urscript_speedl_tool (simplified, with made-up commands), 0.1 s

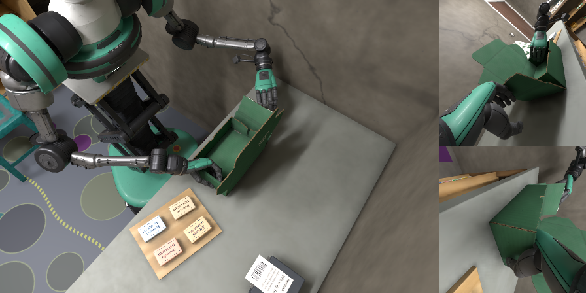R -14 925 354, 56 65 -52, 61 10 78, 3, tips 17 39 123, 20 58 124, 4 57 125, -12 57 121, -27 56 109. L 171 870 638, 17 85 -50, 14 48 87, 44, tips 15 -17 124, 21 -76 126, 4 -76 125, -12 -77 122, -28 -79 109. Base. Camera 1755, 1 88 48, 100 -1 0

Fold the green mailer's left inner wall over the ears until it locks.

right: speedl(in_tool([0.000, 0.000, 0.000, 0.00, 0.00, 0.00]), a=5)
right: rq_move(255)
right: set_thumb([0.000, 0.000, 0.000])
right: set_index([0.000, 0.000, 0.000])
right: set_middle([0.000, 0.000, 0.000])
right: set_ring([0.000, 0.000, 0.000])
right: set_little([0.000, 0.000, 0.000])
left: speedl(in_tool([0.001, -0.077, 0.019, 0.33, 0.00, 0.46]), a=5)
left: rq_move(124)
left: set_thumb([0.000, 0.012, 0.000])
left: set_index([0.000, -0.015, 0.000])
left: set_middle([-0.001, -0.016, 0.000])
left: set_ring([0.000, -0.017, 0.000])
left: set_little([0.000, -0.019, 0.000])
set_base([0.000, 0.000, 0.00])
